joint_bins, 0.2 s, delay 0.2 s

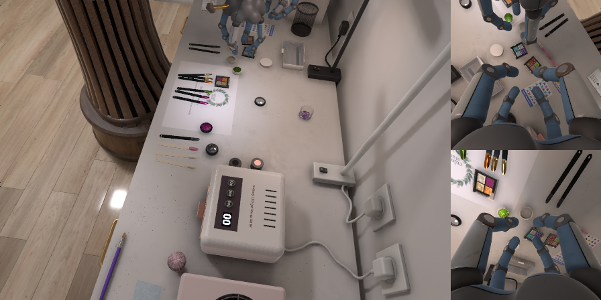R joints -2 57 -86 85 56 -90 -31, 522 223 819, 0 0 -100, -44 90 0, 50, tips 0 -35 179, 34 0 179, 0 35 179, -34 0 179. L joints 98 32 -83 113 65 -110 65, 485 385 869, 0 -48 -88, -57 -72 39, 50, tips 0 35 179, 35 0 179, 0 -34 179, -34 0 179. Torso joints 391. Camera 1131 -360 1442, -40 38 -84, 61 79 7

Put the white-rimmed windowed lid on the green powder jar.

137 122 122 133 122 131 127 65 128 128 128 128 128 128 128 128 128 128 128 128 128 128 128 128 128 128 128 65 128 128 128 128 128 128 128 128 128 128 128 128 128
